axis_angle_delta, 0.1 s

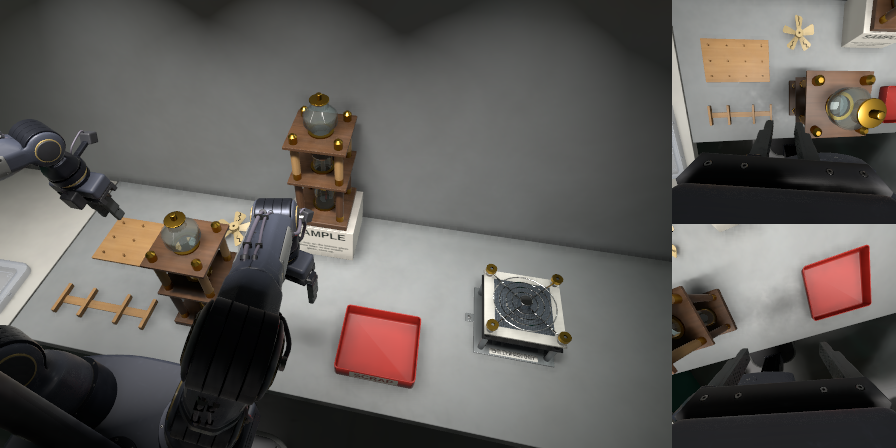R 330 -259 1110, 0 1 -100, -21 -98 -1, 100. L 396 158 1185, 16 -9 -98, -10 -99 8, 30. Base. Camera -118 -473 1887, 63 15 -77, 21 -98 -2

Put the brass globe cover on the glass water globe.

right position: 0.0 0.0 0.0
left position: -0.5 5.2 -2.2; rotation: 0.11 0.40 0.91 8.8
base: 0.0 0.0 0.0
